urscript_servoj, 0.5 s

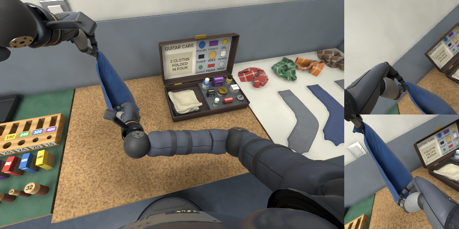R joints 42 7 -81 109 -19 -80 142, 482 159 170, 45 76 -47, 86 -51 0, 0, tips 16 41 124, 17 54 125, 6 44 64, -10 41 58, -21 40 52. L joints 84 50 -62 125 50 -85 60, 544 154 382, 33 -5 -94, -93 14 -34, 0, tips 16 -39 123, 17 -53 124, 7 -45 62, -10 -43 56, -22 -42 51. Torso joints 745. Base. Head -8 55. Camera 122 -10 626, 57 -8 -82, -14 -99 0
servoj([0.7400, 0.1200, -1.4119, 1.8965, -0.3403, -1.4018, 2.4760]) # right
rq_move(255) # right
set_thumb([0.016, 0.041, 0.124]) # right
set_index([0.017, 0.054, 0.125]) # right
set_middle([0.006, 0.044, 0.064]) # right
set_ring([-0.010, 0.041, 0.058]) # right
set_little([-0.021, 0.040, 0.052]) # right
servoj([1.4690, 0.8725, -1.0745, 2.1793, 0.8772, -1.4751, 1.0411]) # left
rq_move(255) # left
set_thumb([0.016, -0.039, 0.123]) # left
set_index([0.017, -0.053, 0.124]) # left
set_middle([0.007, -0.045, 0.062]) # left
set_ring([-0.010, -0.043, 0.056]) # left
set_little([-0.022, -0.042, 0.051]) # left
set_torso([0.745])
set_base([0.000, 0.000, 0.0000])
set_head([-0.1403, 0.9580])

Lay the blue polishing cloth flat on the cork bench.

servoj([0.7778, 0.1954, -1.3944, 1.9704, -0.2406, -1.3731, 2.3877]) # right
set_thumb([0.019, 0.072, 0.108]) # right
set_index([0.022, 0.025, 0.109]) # right
set_middle([0.006, 0.044, 0.063]) # right
set_ring([-0.010, 0.043, 0.056]) # right
set_little([-0.022, 0.042, 0.051]) # right
servoj([1.4532, 0.8979, -1.0705, 2.1863, 0.8800, -1.4496, 1.0259]) # left
set_thumb([0.019, -0.069, 0.108]) # left
set_index([0.022, -0.025, 0.109]) # left
set_middle([0.006, -0.045, 0.062]) # left
set_ring([-0.011, -0.043, 0.057]) # left
set_head([-0.1430, 0.9574])
